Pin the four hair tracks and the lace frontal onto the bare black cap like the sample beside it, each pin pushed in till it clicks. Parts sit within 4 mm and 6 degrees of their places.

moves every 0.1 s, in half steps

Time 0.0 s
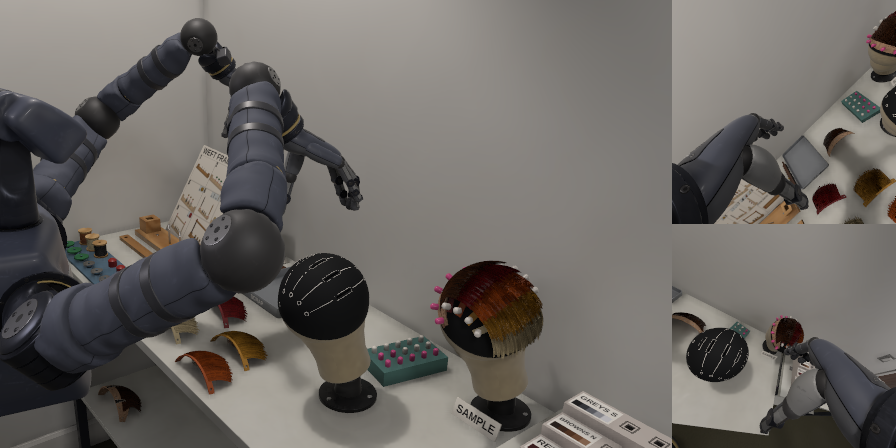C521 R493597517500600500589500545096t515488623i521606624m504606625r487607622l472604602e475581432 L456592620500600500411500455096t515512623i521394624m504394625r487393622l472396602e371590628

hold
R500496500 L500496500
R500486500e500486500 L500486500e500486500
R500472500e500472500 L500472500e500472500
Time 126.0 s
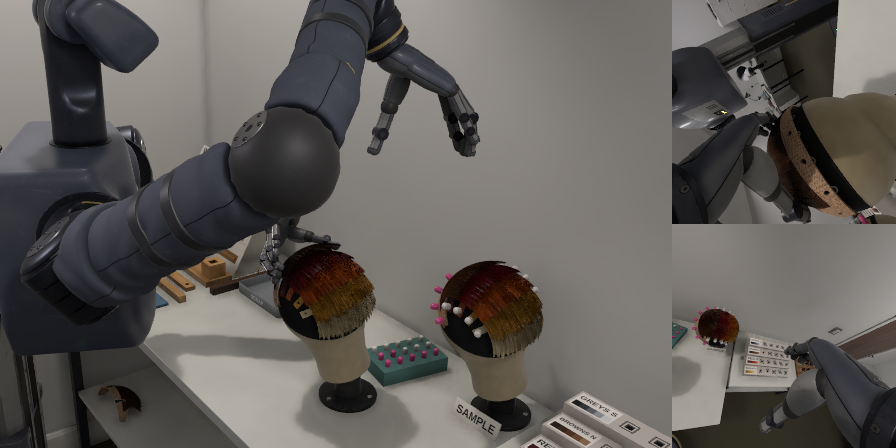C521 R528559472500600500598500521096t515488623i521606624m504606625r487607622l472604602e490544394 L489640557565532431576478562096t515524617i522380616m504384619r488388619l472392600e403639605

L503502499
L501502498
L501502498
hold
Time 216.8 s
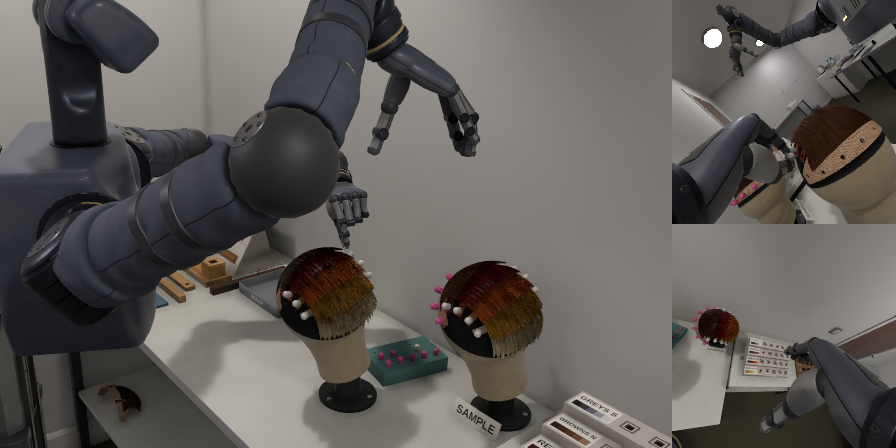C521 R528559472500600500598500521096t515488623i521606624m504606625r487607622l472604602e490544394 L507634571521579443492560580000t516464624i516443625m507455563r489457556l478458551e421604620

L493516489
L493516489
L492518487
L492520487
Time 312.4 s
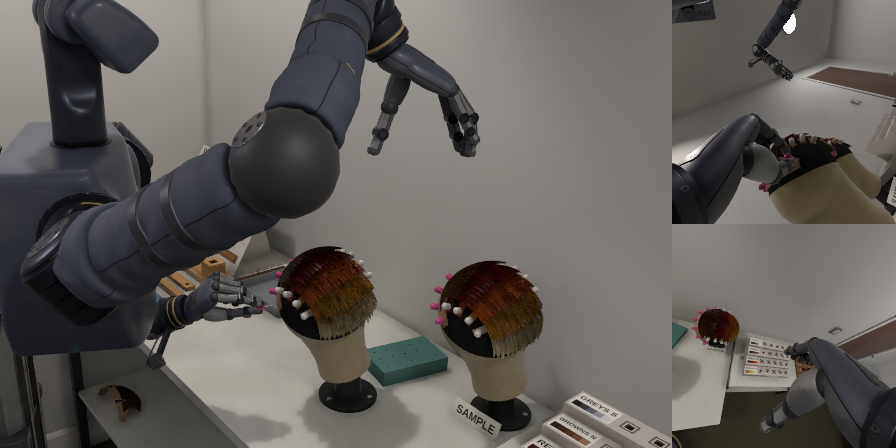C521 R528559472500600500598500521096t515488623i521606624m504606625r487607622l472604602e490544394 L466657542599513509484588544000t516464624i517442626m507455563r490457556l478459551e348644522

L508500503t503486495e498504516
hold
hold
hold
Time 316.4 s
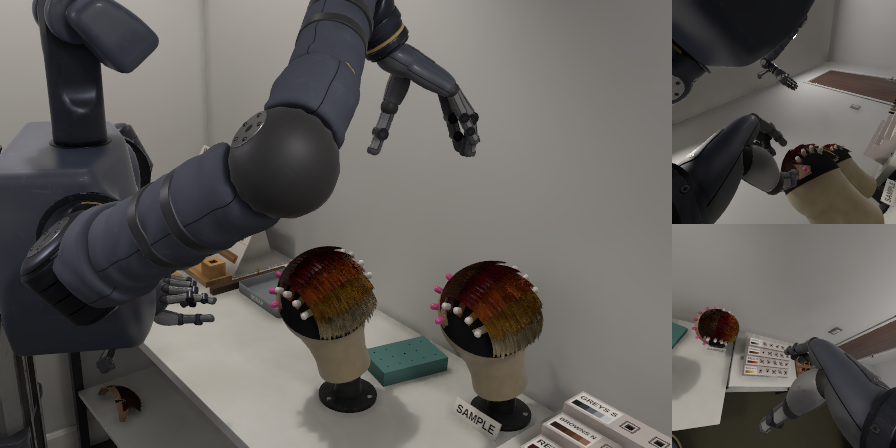C521 R528559472500600500598500521096t515488623i521606624m504606625r487607622l472604602e490544394 L444656538599513509484588544026t515481624i516425626m506456574r490460566l479461559e337627516

done
